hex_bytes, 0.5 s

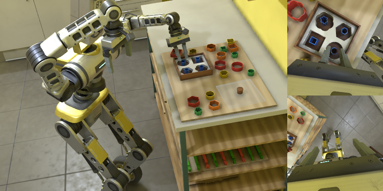R -182 830 1257, 0 100 0, -53 0 -85, 110. L 74 1181 1766, 19 89 -41, -91 1 -41, 30. Base. Camera 1247, -7 62 78, 99 11 0

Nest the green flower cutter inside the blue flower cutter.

800800800800800800000B0B90B93083272C78AA0A800800800
